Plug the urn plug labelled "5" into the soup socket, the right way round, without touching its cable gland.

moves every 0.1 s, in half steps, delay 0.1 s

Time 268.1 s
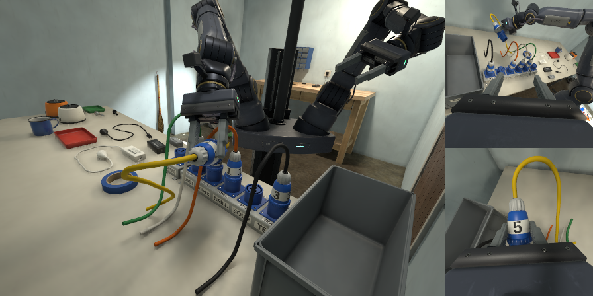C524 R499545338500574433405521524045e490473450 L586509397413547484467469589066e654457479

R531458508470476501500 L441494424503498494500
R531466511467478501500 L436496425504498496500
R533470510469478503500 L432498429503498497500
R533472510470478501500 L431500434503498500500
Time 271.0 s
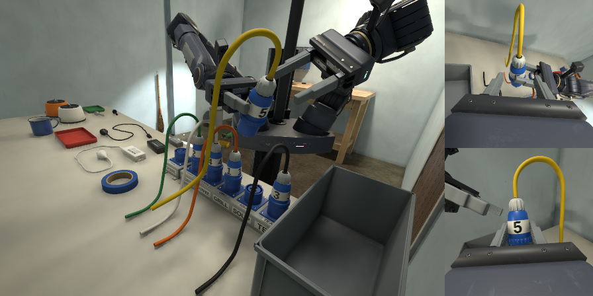C524 R522523345545511411411506455045e467485463 L532513348414548486461454580066e614479428

L494504500
L487508496500500503500
L477514494
L470518493500500503500
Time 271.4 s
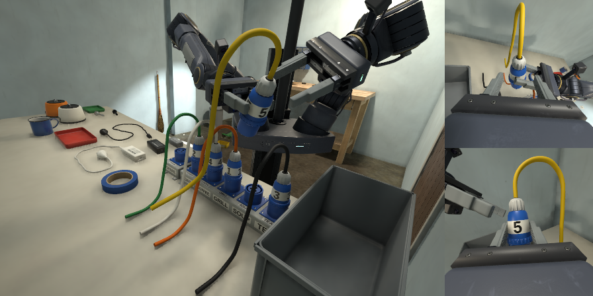C524 R522523345545511411411506455045e467485463 L530514347413547486462454580066e613480428

L462522496
L462520496
L465518496
L475512497
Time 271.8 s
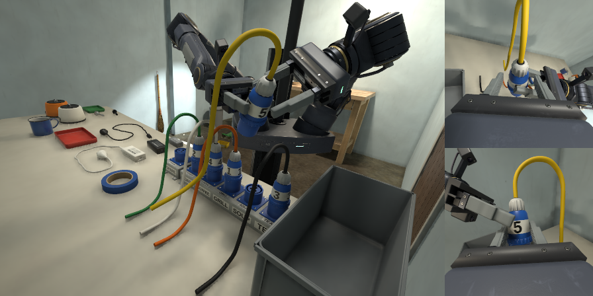C524 R522523345545511411411506455045e467484463 L521519345413546486462454580066e607486424

R504496501 L484508499
L494502500
hold
hold
